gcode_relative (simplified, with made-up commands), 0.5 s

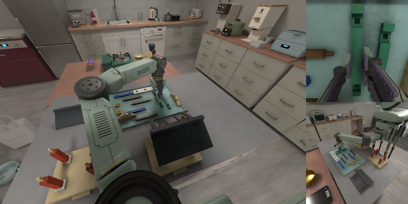R 763 -223 832, -1 -1 -100, 4 -100 1, 17. Base. Camera 235 -25 1333, 68 -21 -70, -30 -95 0

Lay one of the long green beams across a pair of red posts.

G91 G1 X-45.8 Y18.9 Z60.5 A0.0 B0.0 C0.0 S9.1
